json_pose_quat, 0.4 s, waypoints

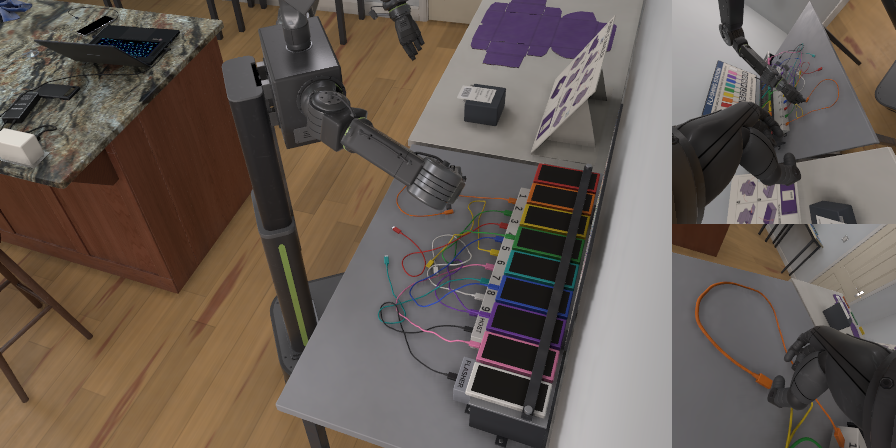R 384 -168 38, 14 -3 -99, 21 98 0, 13, tips 14 21 90, 14 58 91, 5 37 62, -8 34 55, -18 33 50. L 401 180 316, 34 -6 -94, 18 98 0, 15, tips 14 -20 91, 14 -59 92, 6 -37 62, -8 -34 56, -17 -33 50. Base. Camera -87 -1458 1370, 8 70 -71, 97 -22 -11
{"right": {"position": [0.384, -0.168, 0.038], "rotation": [0.070, 0.106, 0.992, -0.007], "gripper": 0.013, "thumb": [0.014, 0.021, 0.090], "index": [0.014, 0.058, 0.091], "middle": [0.005, 0.037, 0.062], "ring": [-0.008, 0.034, 0.055], "little": [-0.018, 0.033, 0.050]}, "left": {"position": [0.401, 0.180, 0.316], "rotation": [0.176, 0.087, 0.980, -0.016], "gripper": 0.015, "thumb": [0.014, -0.020, 0.091], "index": [0.014, -0.059, 0.092], "middle": [0.006, -0.037, 0.062], "ring": [-0.008, -0.034, 0.056], "little": [-0.017, -0.033, 0.050]}, "base": [0.000, 0.000, 0.000]}

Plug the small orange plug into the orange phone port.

{"right": {"position": [0.385, -0.174, -0.006], "rotation": [0.068, 0.043, 0.997, 0.000], "gripper": 0.014, "middle": [0.005, 0.037, 0.063], "little": [-0.017, 0.033, 0.049]}, "left": {"rotation": [0.175, 0.087, 0.981, -0.016], "index": [0.014, -0.059, 0.091], "ring": [-0.008, -0.034, 0.055], "little": [-0.018, -0.033, 0.050]}}
